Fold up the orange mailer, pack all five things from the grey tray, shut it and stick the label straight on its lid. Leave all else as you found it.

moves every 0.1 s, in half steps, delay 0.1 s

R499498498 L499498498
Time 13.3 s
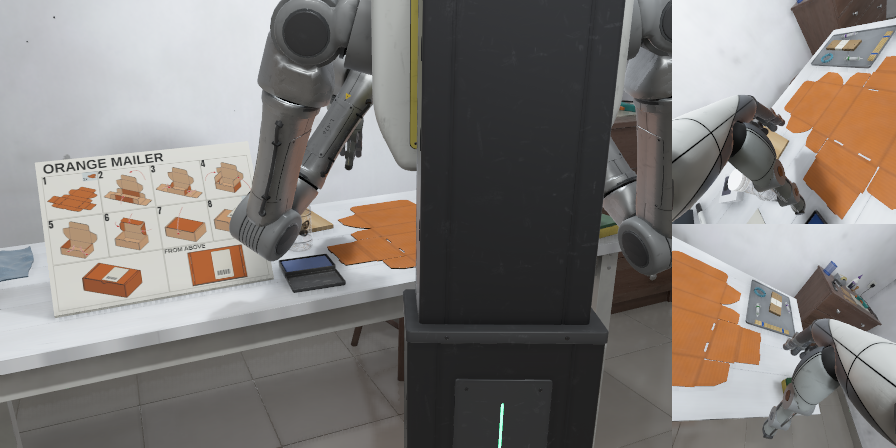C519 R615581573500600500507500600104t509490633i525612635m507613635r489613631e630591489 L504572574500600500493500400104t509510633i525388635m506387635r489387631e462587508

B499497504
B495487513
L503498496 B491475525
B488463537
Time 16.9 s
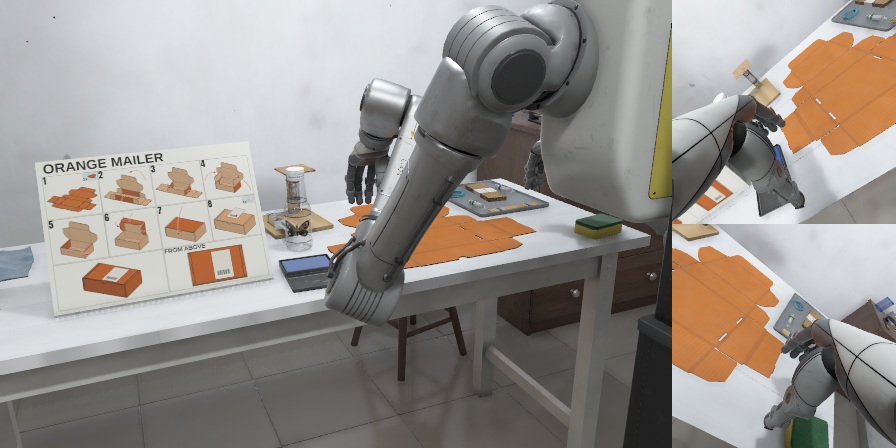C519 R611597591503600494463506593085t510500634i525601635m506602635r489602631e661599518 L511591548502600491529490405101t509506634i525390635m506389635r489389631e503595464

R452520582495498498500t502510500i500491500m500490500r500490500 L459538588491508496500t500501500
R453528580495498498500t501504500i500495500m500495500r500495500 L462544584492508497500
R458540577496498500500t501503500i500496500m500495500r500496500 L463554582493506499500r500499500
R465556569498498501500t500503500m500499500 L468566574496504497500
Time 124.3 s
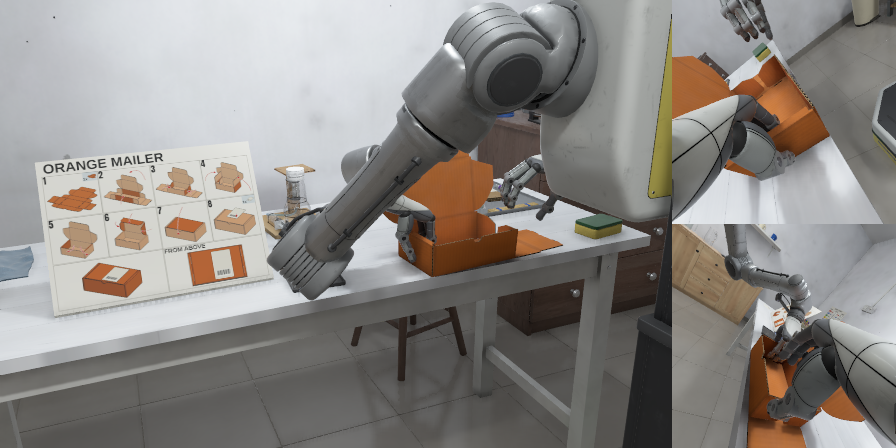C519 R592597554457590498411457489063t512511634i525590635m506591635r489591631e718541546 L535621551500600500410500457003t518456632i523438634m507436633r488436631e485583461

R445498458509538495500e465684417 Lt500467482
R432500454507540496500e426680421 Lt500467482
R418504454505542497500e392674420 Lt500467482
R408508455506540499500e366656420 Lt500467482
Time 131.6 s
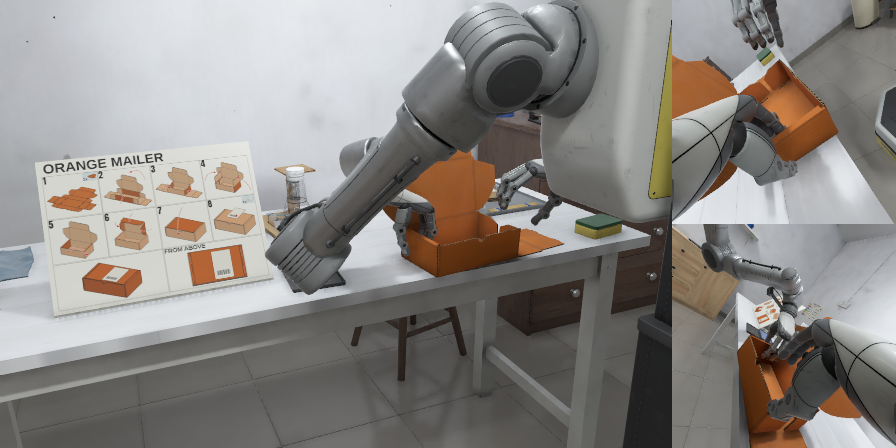C519 R595599557446584502416446496063t512511634i525590636m507591635r489591631e723538542 L535617553501600501409502458024t515469634i525430635m506429635r489429631e484582463

R591518566492478520500
R567512540493480513500
R530506514
hold
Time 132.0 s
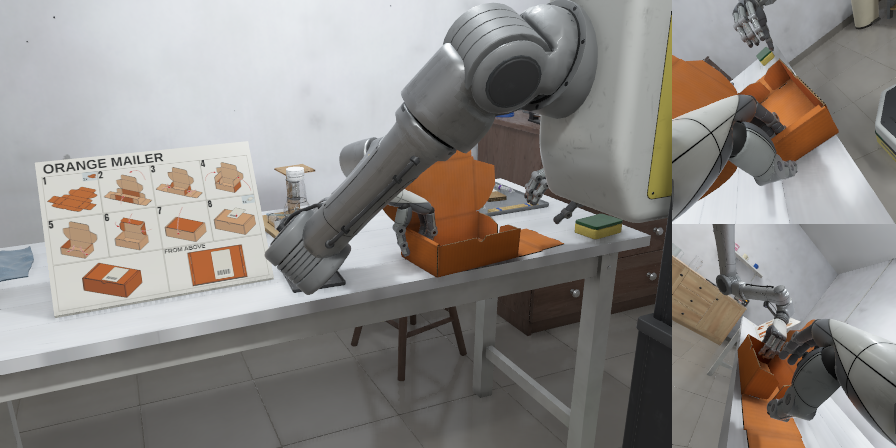C519 R610602567436576490425436488063t512511634i525590636m507591635r489591631e720525549 L535617553501600501409502458024t515469634i525430635m506429635r489429631e484582463

hold
hold
R501498497500500500500
R498500501499504498500
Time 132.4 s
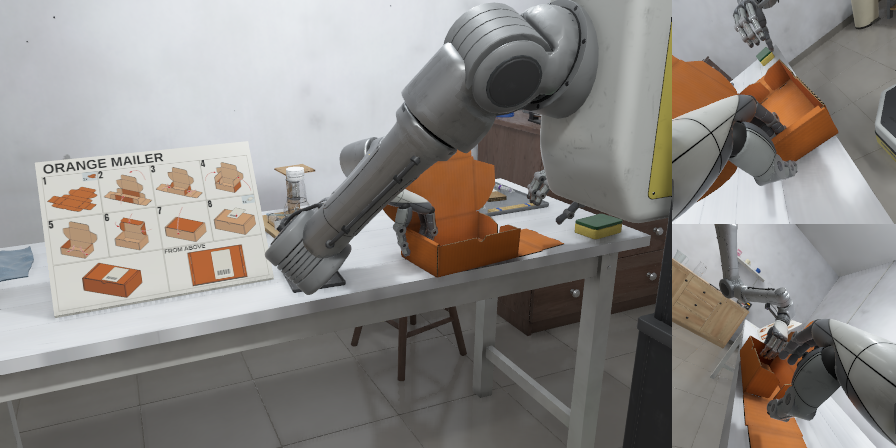C519 R610602567437577489424436487063t512511634i525590636m507591635r489591631e720525549 L535617553501600501409502458024t515469634i525430635m506429635r489429631e484582463

R488508513499512489500
R480516522499518480500
R477518525499522476500
R477518525499524476500
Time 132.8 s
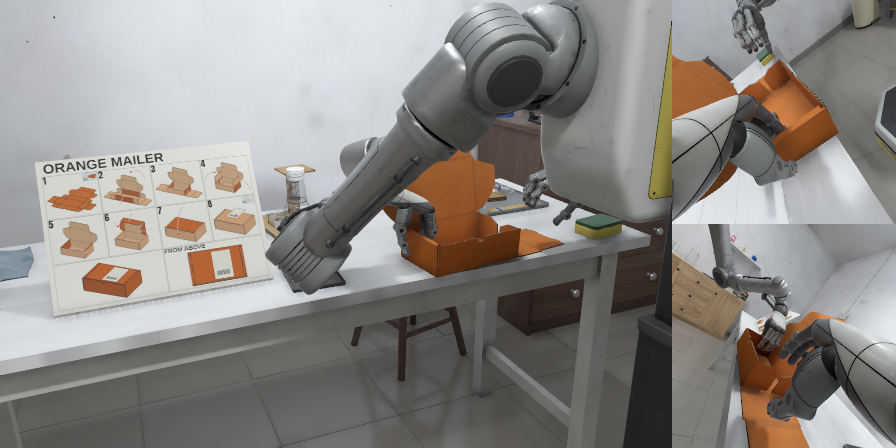C519 R608605571444582494418443496063t512511634i525590636m507591635r489591631e720526549 L535617553501600501409502458024t515469634i525430635m506429635r489429631e484582463

R477516525499524476500
R477516525499524476500
R477518525499524476500
R477518525499522476500
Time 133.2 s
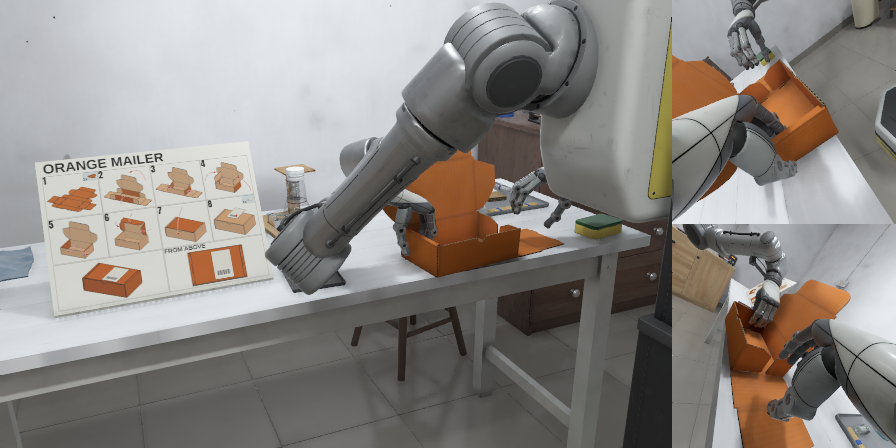C519 R604609577457590500410457510063t512511634i525590636m507591635r489591631e719532548 L535617553501600501409502458024t515469634i525430635m506429635r489429631e484582463

R478518527499524476500
R477518530501524475500
R476518528501524475500
R479518524501520479500
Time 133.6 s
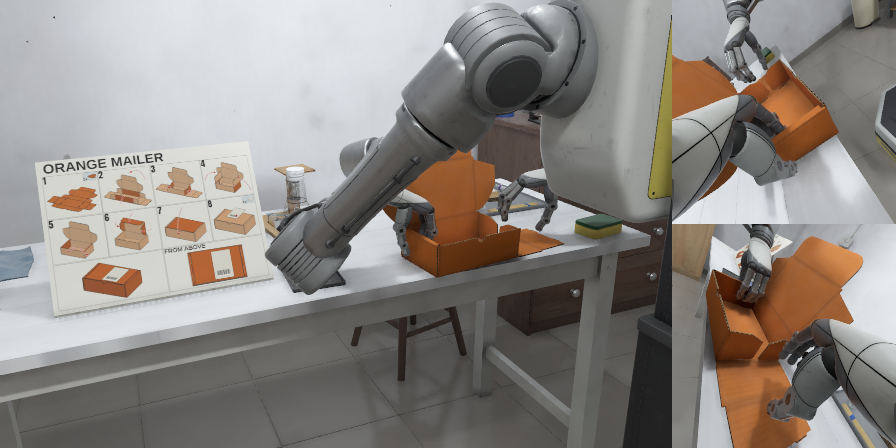C519 R599614584476597504407476528063t512511634i525590636m507591635r489591631e712545549 L535617553501600501409502458024t515469634i525430635m506429635r489429631e484582463

R488524513501512488500
R497528504
R499530498
R501526497
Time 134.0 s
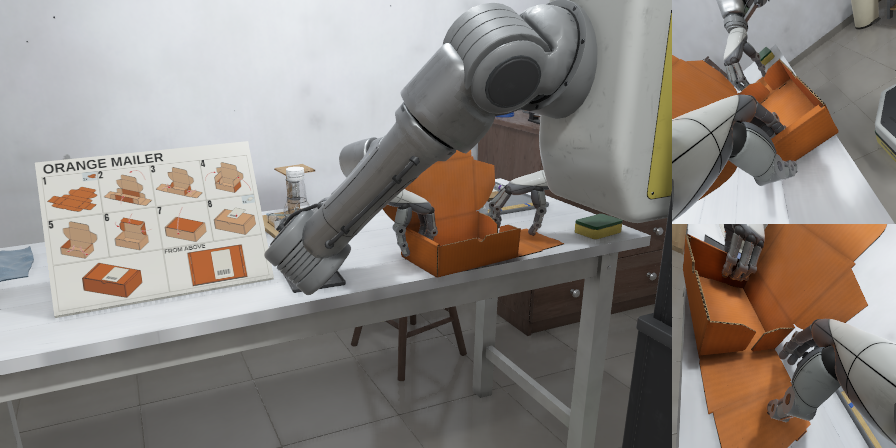C519 R597620587484599505408483535063t512511634i525590636m507591635r489591631e709551549 L535617553501600501409502458024t515469634i525430635m506429635r489429631e484582463

R499514498
hold
Rt500500501
Rt500501501
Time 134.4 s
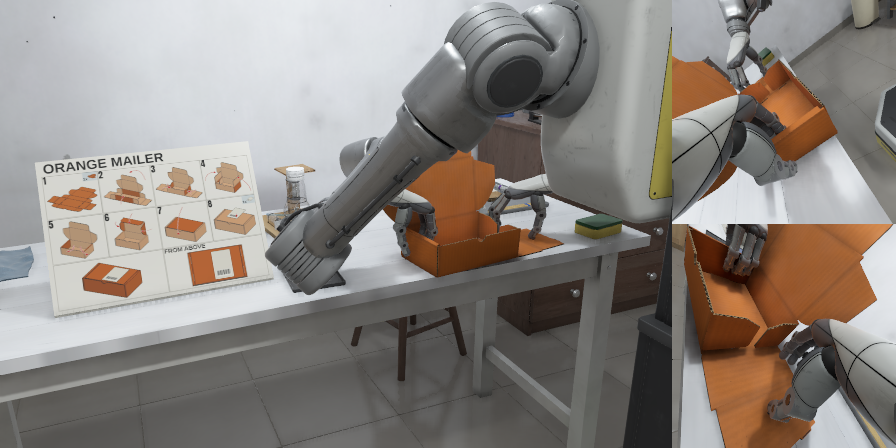C519 R597621587485599506408484535064t512511633i525590636m507591635r489591631e708551549 L535617553501600501409502458024t515469634i525430635m506429635r489429631e484582463

L504490498
L508464494501496497500
L509442491502492495500
L503436487503490492500
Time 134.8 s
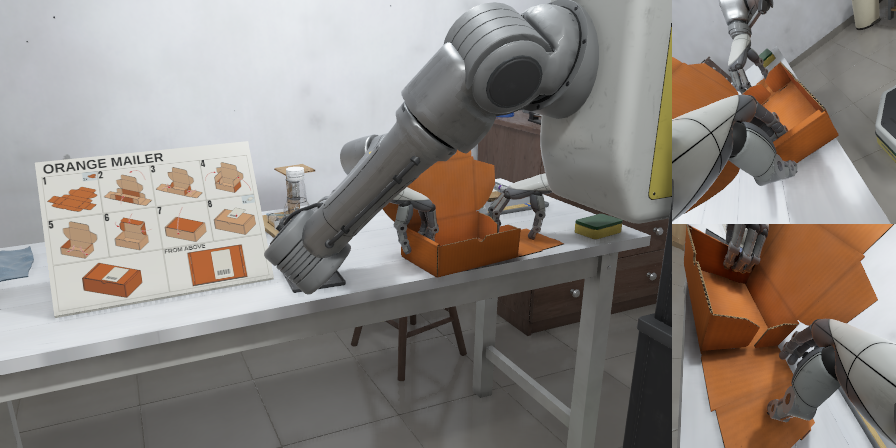C519 R597621587486599506408485535064t512511634i525590636m507591635r489591631e708550550 L536612552503600502410503456024t515469634i525430635m506429635r489429631e483581463

Rt500502500 L494444483501486493500e493500481
L487466478498478492500
L487490478496476493500
L493512486498486496500
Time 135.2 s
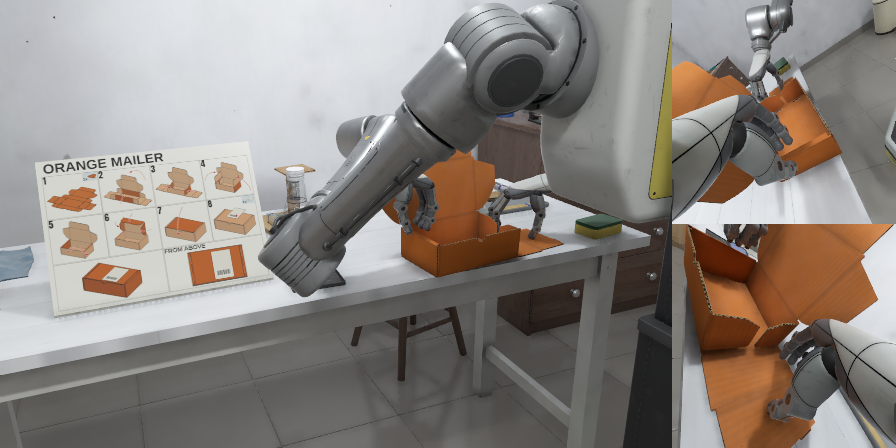C519 R597621587486599506408485535063t512511634i525590636m507591635r489591631e708550550 L535603548508600503417508445024t515469634i525430635m506429635r489429631e482582456

Rt500502501 L497522495
L502526499
L503526501
L503532501
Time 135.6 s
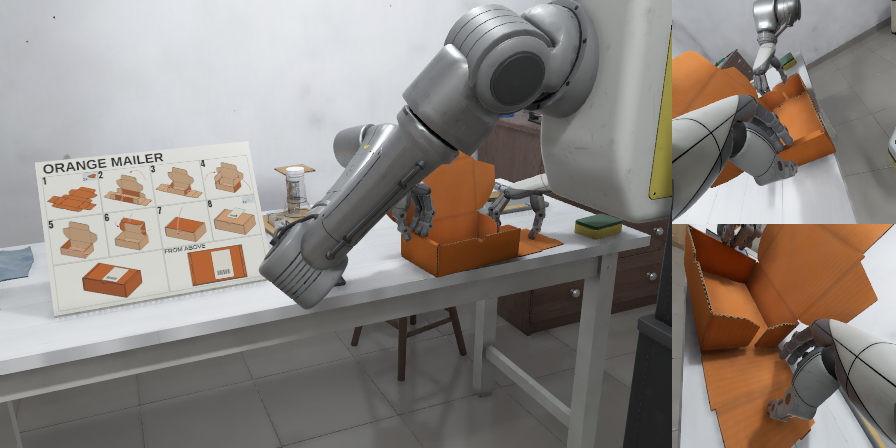C519 R597621587486599506408485535063t512511634i525590636m507591635r489591631e708550550 L534606547509600503419509442023t515469634i525430635m506430634r489429631e483584454

L500538500m500498503
L499536498i501497501m500496505
hold
Lm500493506r500497502
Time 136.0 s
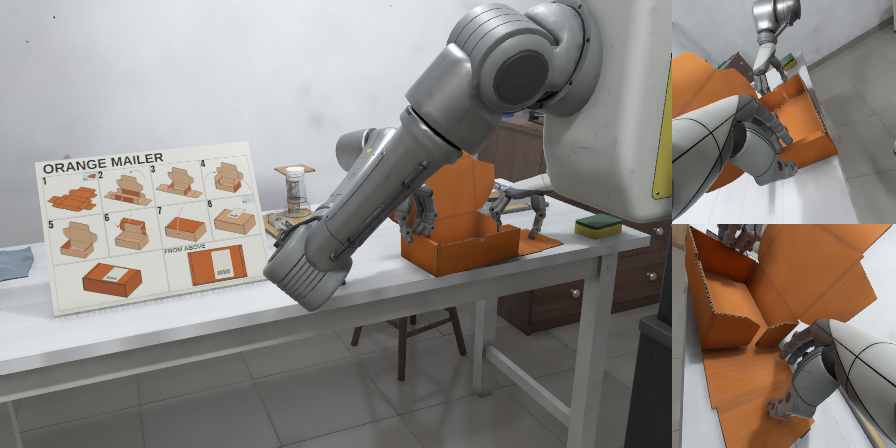C519 R598621586485599506408484535062t512512634i525590636m507591635r489591631e708550550 L536607548509599506419511442021t515469634i525429635m506435630r489432629e484585454

Lm500492507r500496503
Rt500500499 Lm500490508r500495503
Lm500489509r500494503
L496534497490502503500i500501500m500488509r500494503
Rt500500501 L503534501491510505500m500486510r500493503
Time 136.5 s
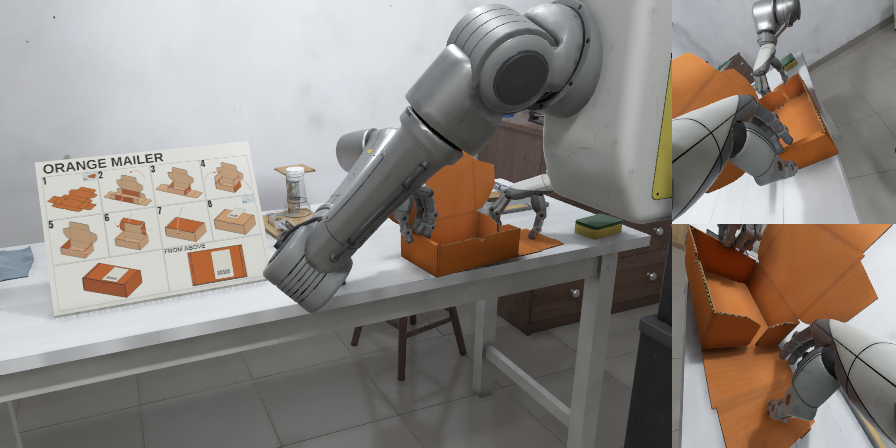C519 R597621586485599506407484534063t512512633i525590636m507591635r489591631e708551550 L535607548509599506419511442021t515469634i525429636m506435631r489431630e484585454

L507534505493518508500m500485510
L513534507494520510500m500483510r500491503
L513528509493518508500m501480511r500489504
L509508504491512505500m501476512r500495501
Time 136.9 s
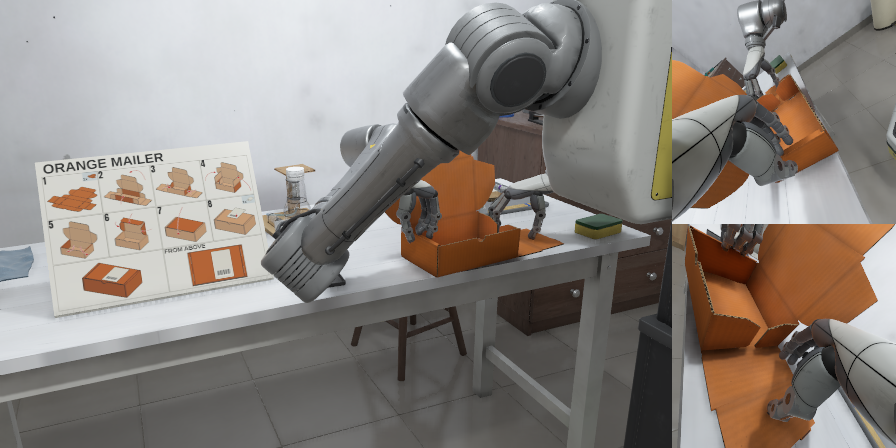C519 R597621587485599506407484534063t512511634i525590636m507591635r489591631e708551550 L537608549504600505413506452017t515469634i525430635m506442629r489426633e483583458

L503486501m501471513r500503499
L505470502m501468511r500505498
L516464505m500485503
L542468521m500509496
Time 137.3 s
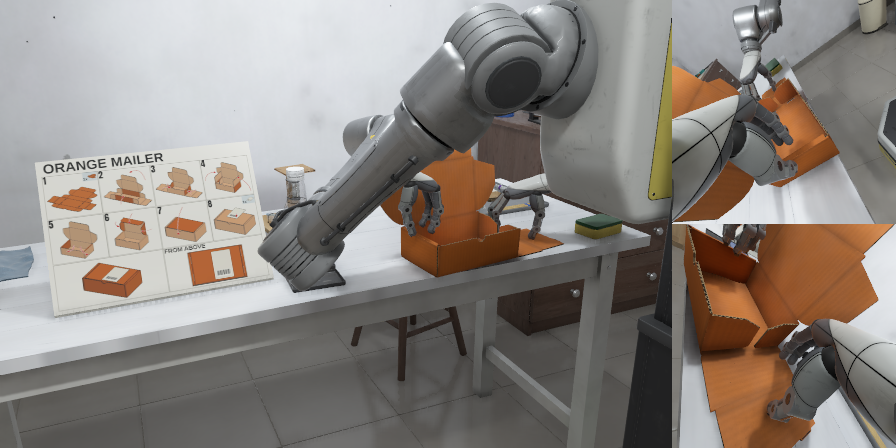C519 R597621587486599505408485535064t512510634i525590636m507591635r489591631e708550550 L539602550503600502411504455031t515469634i525430635m507414641r489428632e482580464

Rt500502500 L565488536m500514495e541508560
L572514544498500501500m500511496
L561538545496500500500
L540560540491500500500m500502499
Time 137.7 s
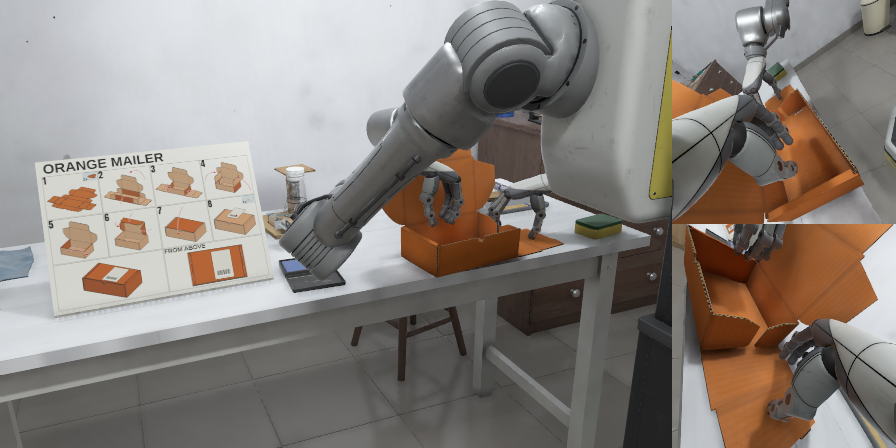C519 R597621587486599505408485535063t512511634i525590636m507591635r489591631e708550550 L552604559503600499411502455024t515470634i525430635m507429636r489429631e491582476

L522570531490500498500
L508560516495500498500
Rt500502501 L500544504
L499536498
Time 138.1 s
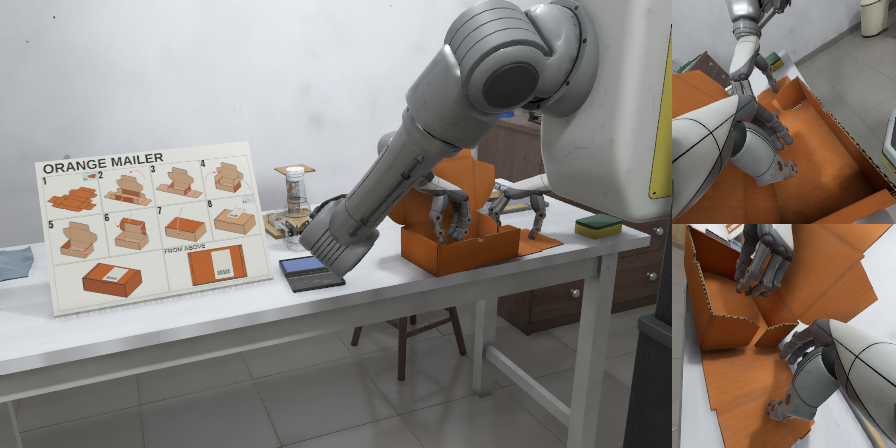C519 R597621587486599505408485535063t512511634i525590636m507591635r489591631e708550549 L555617563504600494411500455024t515469634i525430635m507430635r489429631e496583479

L499534498
L497536499
L500530500
L499518498
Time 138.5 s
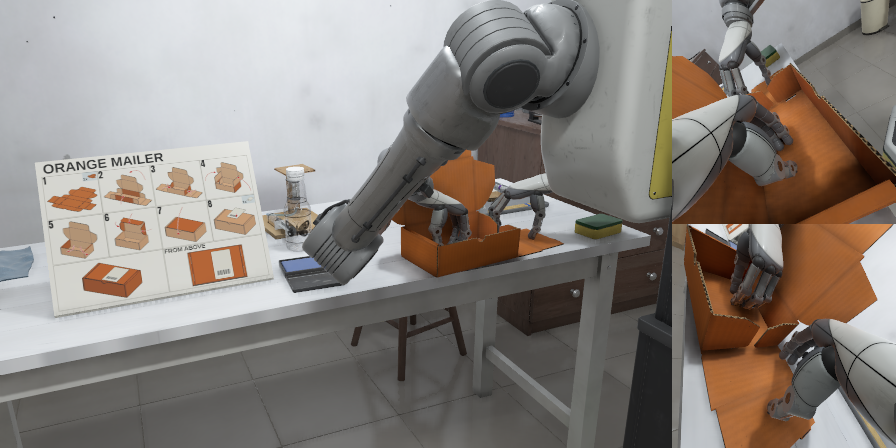C519 R597621587486599506408485535063t512512634i525590636m507591635r489591631e708550549 L556622563504600494411501455024t515470634i525430635m507430635r489429631e497585478

hold
Rt500501500 Lt500499500m500499501
hold
R502512495 L498516496
R505508484500504504500 L502512490500504500500m500498501
R511506472500506504500 L504508482500506500500t500498500
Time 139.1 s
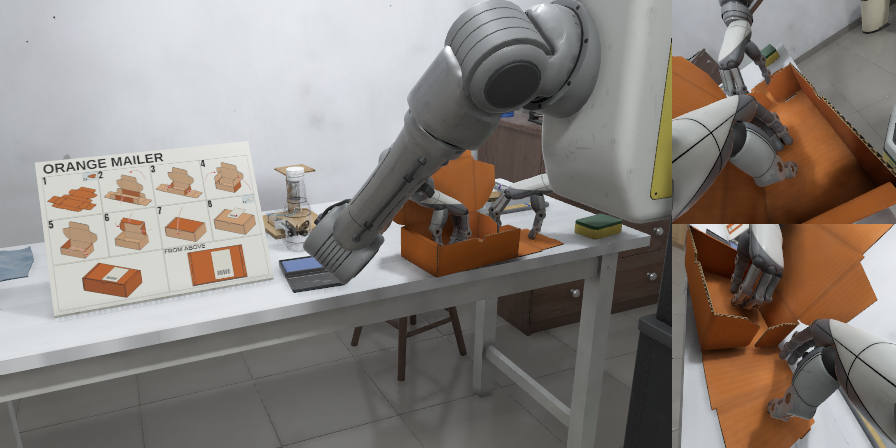C519 R598621586486599506408484535061t512513634i525590636m507591635r489591631e709551548 L556622563503600495411500455024t515470634i525430635m507430635r489429631e497585478

R513504464500506504500t500498500 L507506474499506498500m500498501
R514504461501506502500t499496500 L509506469499506498500
R512504462501508502500t499494500 L510506470499506498500
R513504464501508502500t499494500 L511506472499506498500m500497502
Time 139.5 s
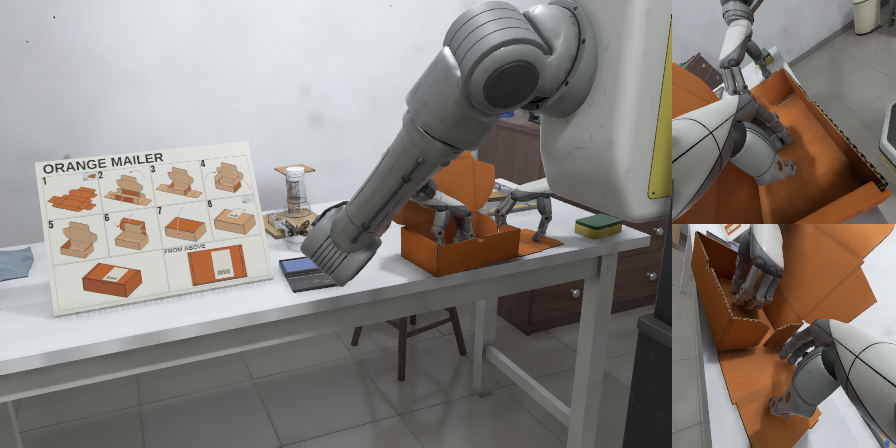C519 R600621580485599507409484539059t513515634i525590636m507591635r489591631e713556542 L557623559503600495409500459022t516468634i525430635m506430635r489429631e496586475

R513504464501506502500t499494500 L509506473499506498500t500501500e504508487
R514506466501506502500t499494500 L509506473497508499500
R513506464498506501500t499493500 L510506470498508501500
R511498468498506501500 L508508476
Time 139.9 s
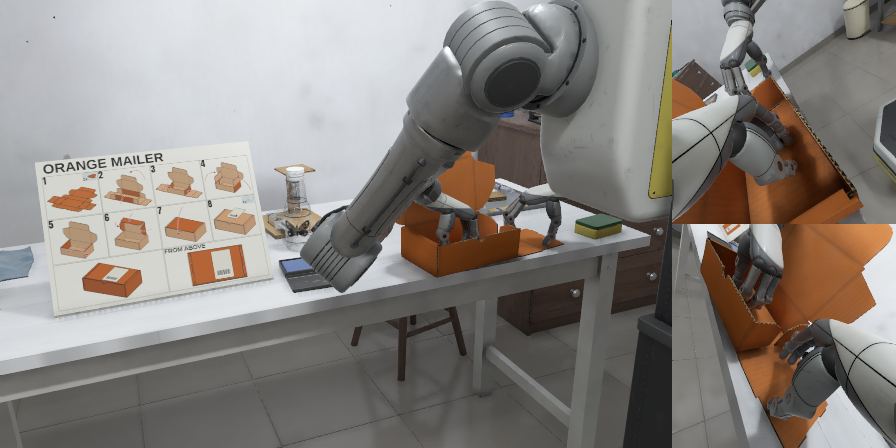C519 R603621573485599508412483543062t512512634i525590636m507591635r489591631e717559536 L559622554503600495407501464022t515468634i525430635m506430635r489429631e496587473

R504472482t500498500 L501514488t500501501
R501458493t500502500 L496518497497500499500m501496502
R499472498t501503500
Lt500502500m501496502
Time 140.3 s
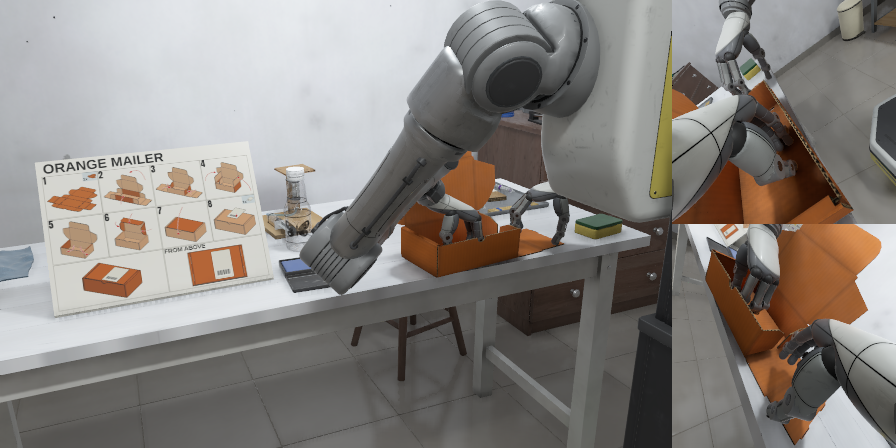C519 R604616570484598508413482545065t512509634i525590636m507591635r489591631e719557535 L560622553503600495407500465022t515468634i525430635m506430635r489429631e496587473

R498500501t500502500
hold
Lm500495503
Lt500502501i499499500
R497498499
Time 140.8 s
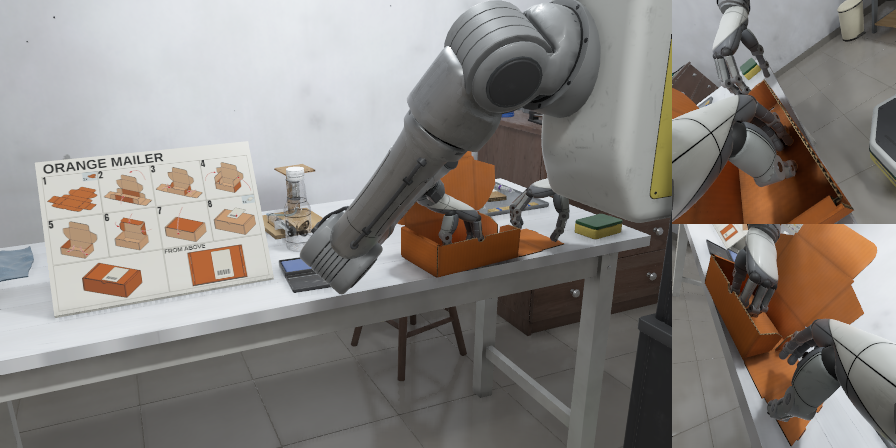C519 R604615570484598508412483545063t512511634i525590636m507591635r489591631e719557535 L560623553503600495407501465022t515469634i525430635m506431635r489429631e496587473

hold
R498498501 Lt499503501m500494503
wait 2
L496502497m501493503
L501490497499498498500
L516488501497488499500
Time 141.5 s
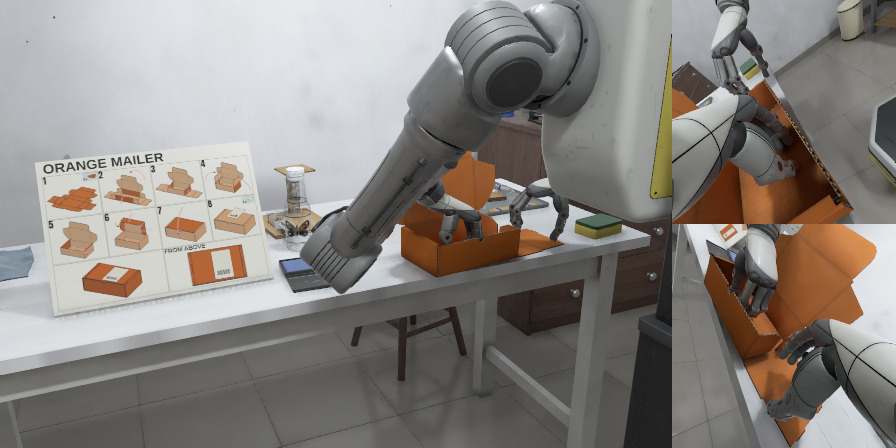C519 R604615570484598507412483545063t512511634i525590636m507591635r489591631e719557535 L560622553503600494407500465026t515471635i524429635m507429636r489429631e496587473

L531492504496478500500t500499500m500499501
R500498496 L541496506496472500500m499504499
L543500505497472499500t500498499m499505498
L541500506497472499500
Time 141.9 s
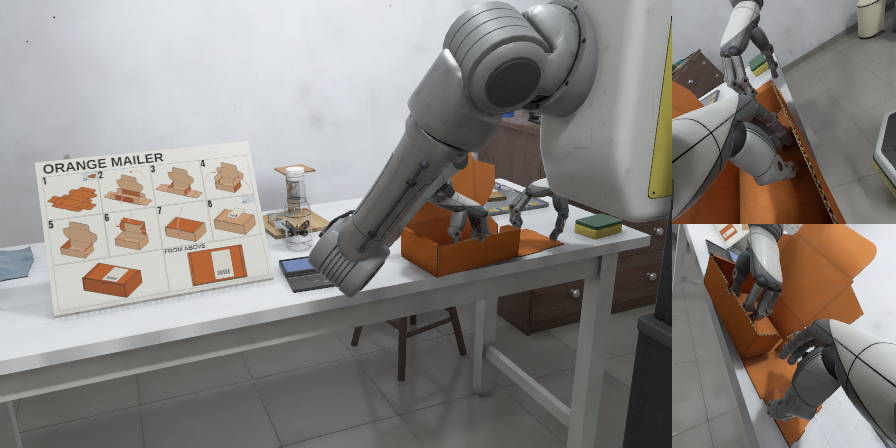C519 R604615570484598508412483545063t512511634i525590636m507591635r489591631e719557535 L567621554504600491414499450026t515470635i524429635m507427637r489429631e503591473

L537500506496474500500m500502499
L526500494
L515500481500498500500
L507500474502504499500
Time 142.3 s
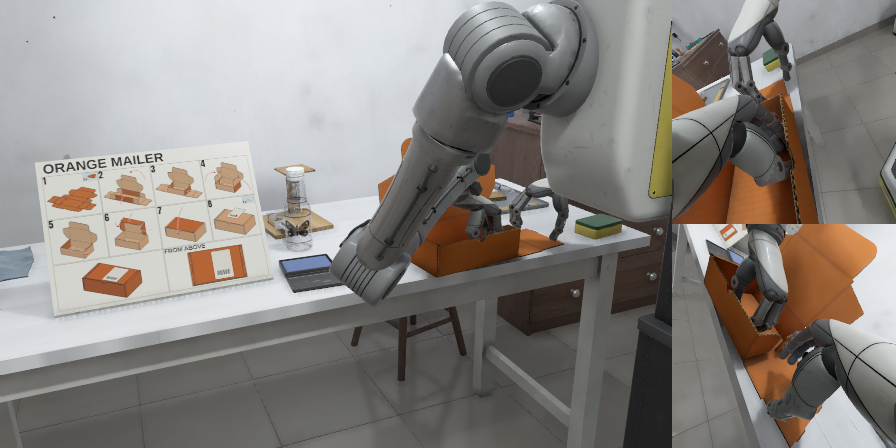C519 R604615570484598507412483545063t512511634i525590636m507591635r489591631e719557535 L574621554506599489422498438024t515469634i524429635m506429636r489429631e508594472

L504500473500506500500
L504500473500506500500
L505500475500506500500
L507498474500506500500e501506488
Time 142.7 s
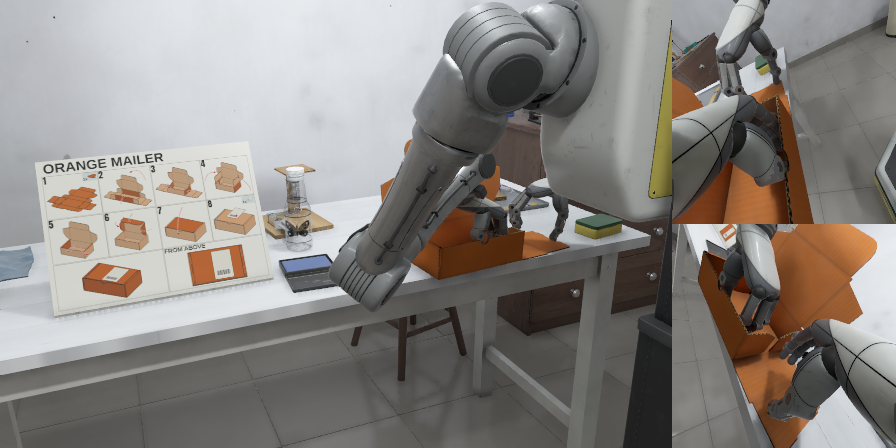C519 R604615570484598507412483545063t512511634i525590636m507591635r489591631e719557535 L575621549505599490419498441024t515469634i524429635m506429636r489429631e507594469

L506500472500506500500t500501501e503506487
L507500474500506500500
L501498479500508500500
L470498504502516499500t500499500
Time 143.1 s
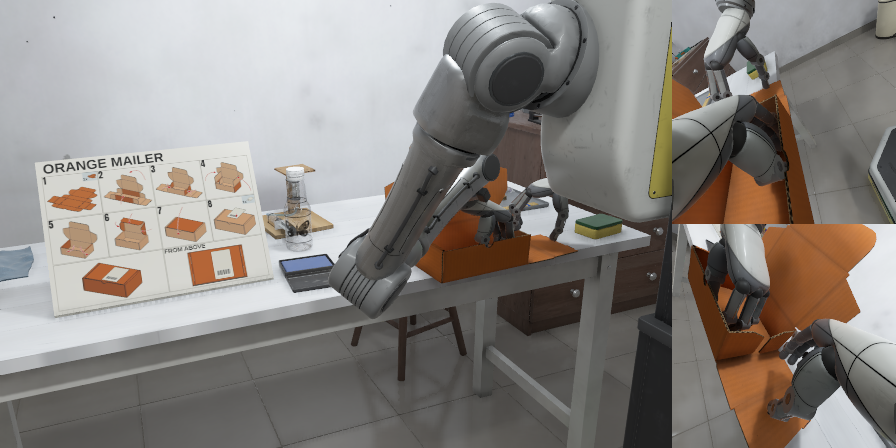C519 R604615570484598507412483545063t512511634i525590636m507591635r489591631e719557535 L576621544505599490417498444025t515470635i524429635m506429636r489429631e507595467

L437496530506524499500
L421494544506528499500
L425494542506526499500
L453494526504516500500
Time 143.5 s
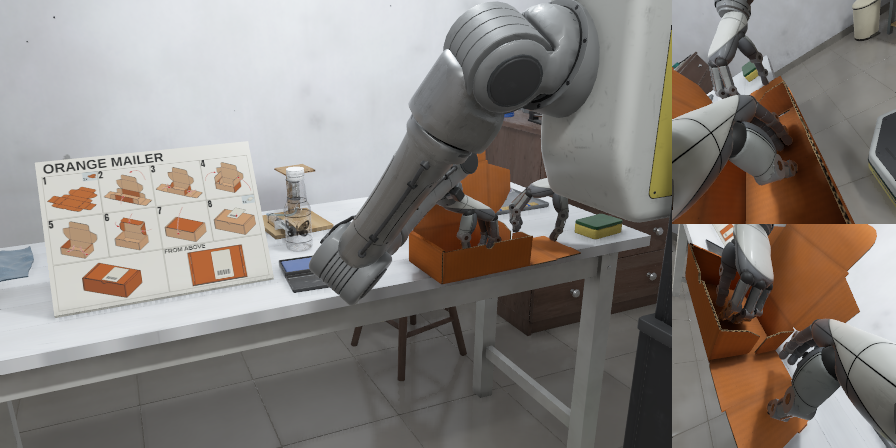C519 R604615570484598507412483545063t512511634i525590636m507591635r489591631e719557535 L564621550503600493408500460024t515469635i524429635m506429636r489429631e496587473

hold
hold
hold
hold
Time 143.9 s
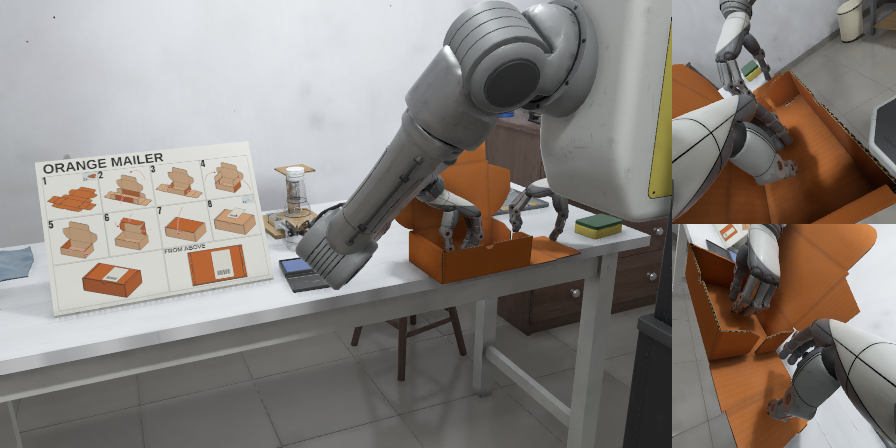C519 R604615570484598508412483545063t512511634i525590636m507591635r489591631e719557535 L560620553503600494406500465024t515469635i524429635m506429636r489429631e495586474

hold
L496500497
hold
hold
hold
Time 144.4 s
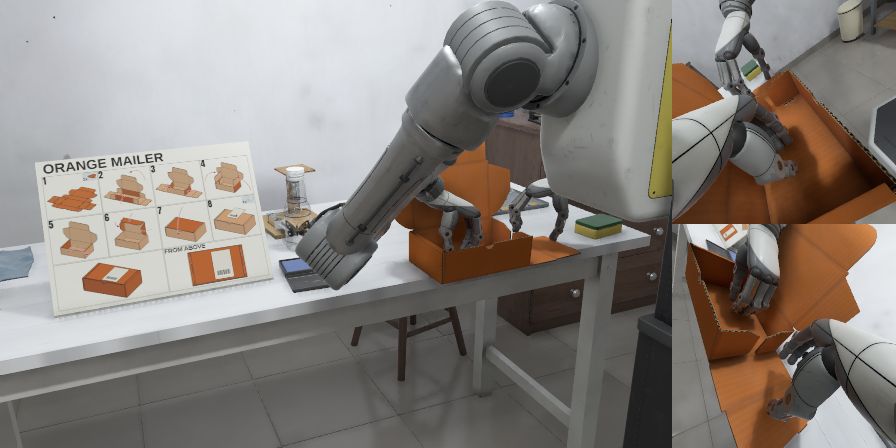C519 R604615570484598507412483545063t512511634i525590636m507591635r489591631e719557535 L560621553503600494406500465024t515469635i524429635m506429636r489429631e494586473

Re497516490
Re494546470
Re487568453
Re480576443
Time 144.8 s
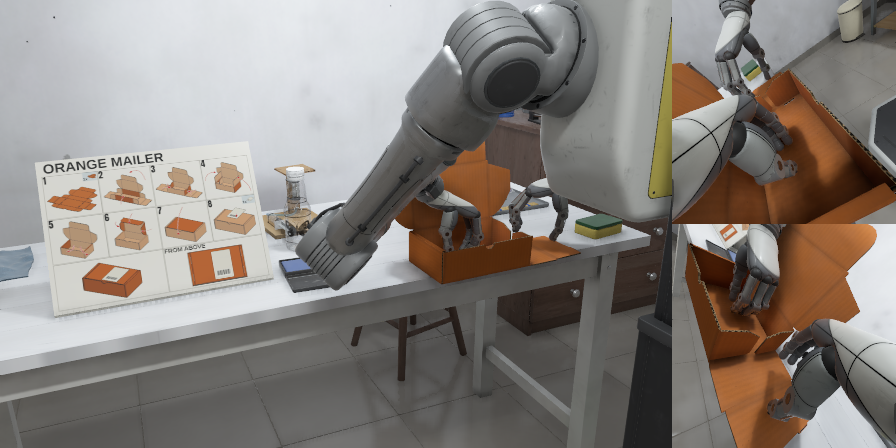C519 R604615570484598507412483545063t512511634i525590636m507591635r489591631e719562532 L560621553503600494406500465024t515469635i524429635m506429636r489429631e494586473

Re471578438
Re463582436
Re453584434
Re441582431
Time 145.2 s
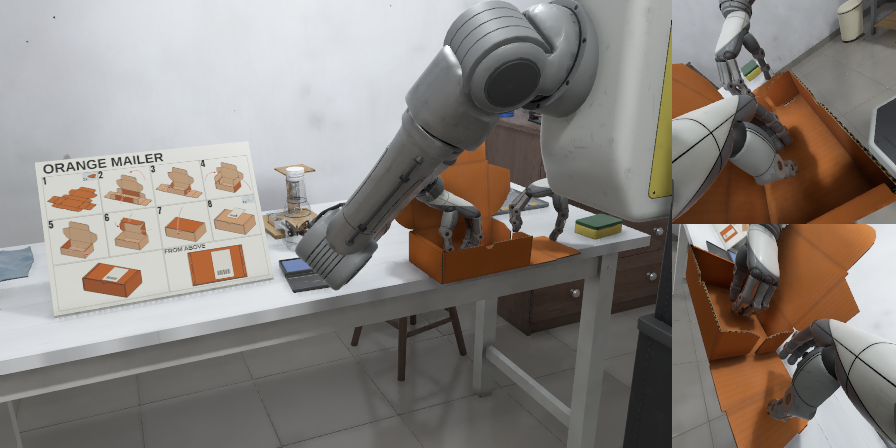C519 R604615570484598507412482545063t512511634i525590636m507591635r489591631e711582515 L560621553503600494406500465024t515469635i524429635m506429636r489429631e494586474

Re429578430
R497498499e417574432
Re416564439
R499498498
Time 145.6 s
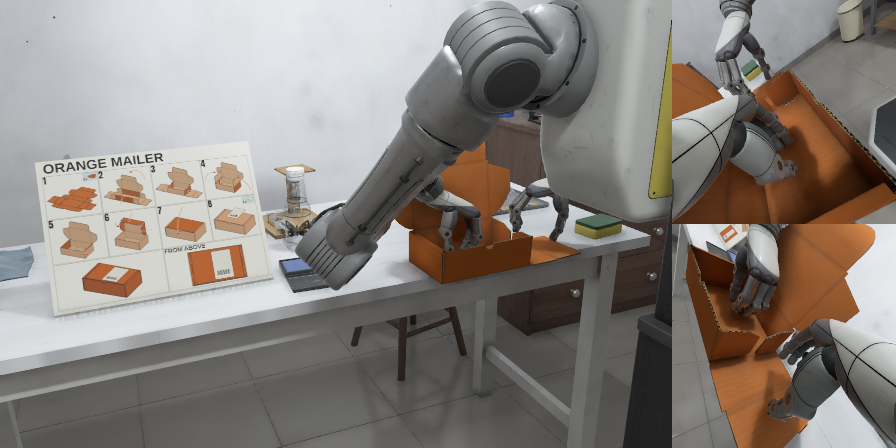C519 R604615570484598507413482545063t512511634i525590636m507591635r489591631e700594504 L560621553503600494406500465024t515469635i524429635m506429636r489429631e494586473

Re479512490
hold
hold
hold
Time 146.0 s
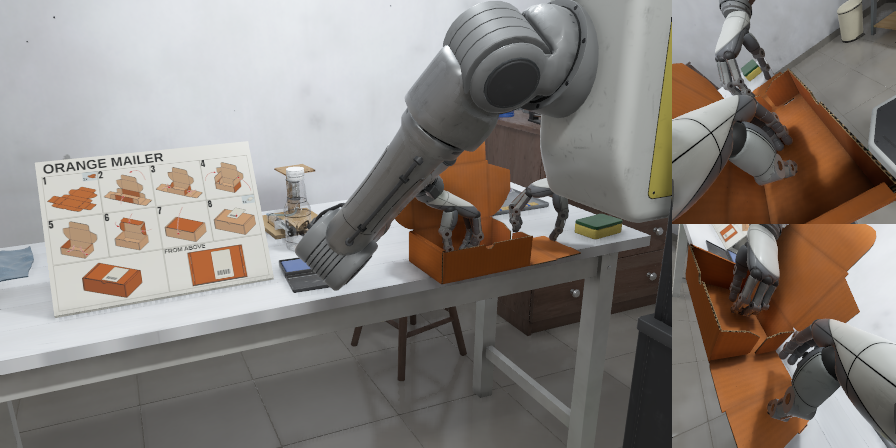C519 R604615570484598507413483545063t512511634i525590636m507591635r489591631e693599499 L560621553503600494406500465024t515469635i524429635m506429636r489429631e495586474

R515492486504492507500 L535500485497488499500
R530486471506482517500 L569502472496478500500e547538483
R541482466506478521500 L586502466494474501500
R541482466506478521500 L579502467493476499500
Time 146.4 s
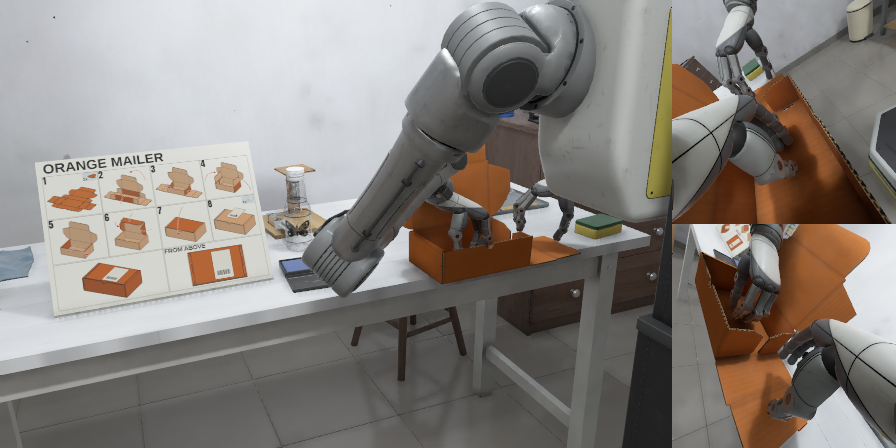C519 R608613567476597509411475537063t512511634i525590636m507591635r489591631e703595495 L569621549504600492411500455024t515469635i524429635m506429636r489429631e502592471

R537484468506478521500 L548502471
R537484470504478521500 L517500476500500500500
R538486469504478521500 L503500479500508500500
R541490470505480522500e561452483 L496500484500510500500
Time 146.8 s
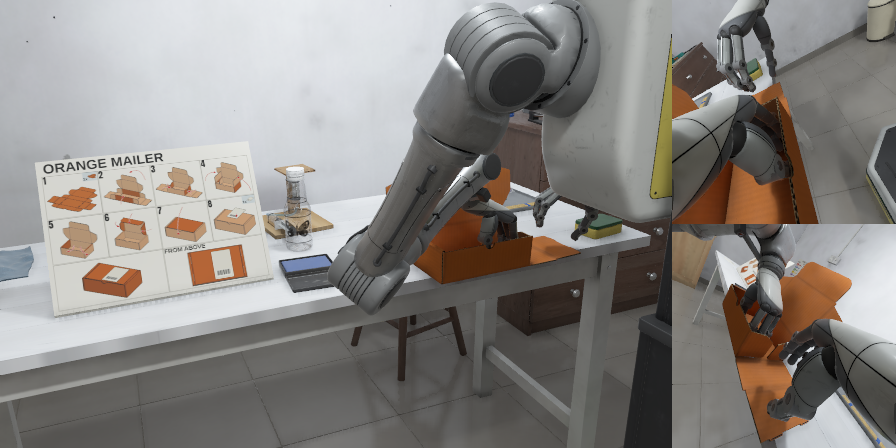C519 R615610561463592508411462523063t512511634i525590636m507591635r489591631e715588491 L578621544504599489414498448024t515469635i524429635m506429636r489429631e506595469

R546504477504482525500e550458479 L466498508503514501500i501500500
R551518486504484525500e535470480 L429496533506518499500
R555532494502486526500e512490476 L413496549508520498500
R558542500501488529500 L416498547506520499500
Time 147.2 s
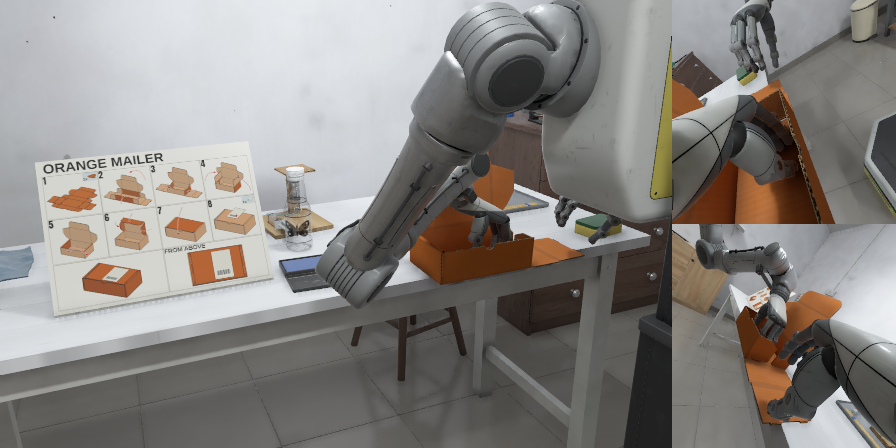C519 R624611556447584506416446510063t512511634i525590636m507591635r489591631e726579486 L571621546503600491410499457024t515469635i525429635m506429636r489429631e500591470

R562548502501488529500 L447504529504512500500
R564550503501488529500 L479512508
R564552503499488530500 L498516496
R558550504500490527500 L500518496
